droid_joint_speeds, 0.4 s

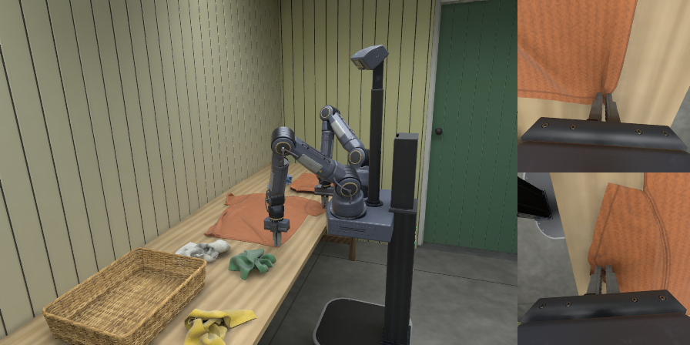R joints 24 42 5 139 -110 23 0, 267 -248 815, 0 0 -100, 100 0 0, 7. L joints 23 44 7 122 -72 25 -39, 360 267 814, 0 0 -100, -100 -1 0, 6. Torso joints 571. Base. Camera -236 1719 1612, 40 -87 -28, -91 -41 -5

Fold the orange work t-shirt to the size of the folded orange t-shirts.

[-0.02, 0.00, -0.02, -0.02, 0.07, -0.02, -0.06, 0.98, -0.01, 0.01, 0.00, -0.02, 0.01, 0.02, -0.01, 1.00, 0.000, 0.000, 0.000, 0.000]
